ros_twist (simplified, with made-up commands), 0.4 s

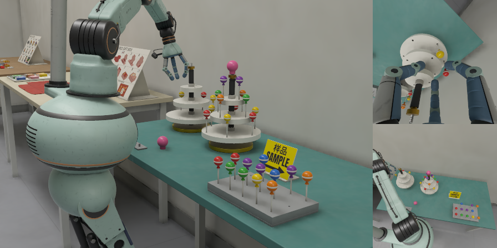R 521 398 223, 14 -22 -97, 99 10 12, 46, tips 0 -31 146, 27 16 147, -27 15 147. Base. Camera -503 -1315 499, 51 82 -24, 85 -53 0

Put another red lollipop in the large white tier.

twist: {linear: {x: -0.142, y: -0.175, z: 0.130}, angular: {x: 0.17, y: -0.03, z: -0.39}}
gripper: {position: 0.047}
thumb: {thumb_x: 0.000, thumb_y: 0.000, thumb_z: 0.000}
index: {index_x: 0.000, index_y: 0.000, index_z: 0.000}
middle: {middle_x: 0.000, middle_y: 0.000, middle_z: 0.000}
cmd_vel: {linear: {x: 0.000, y: 0.000}, angular: {z: 0.000}}
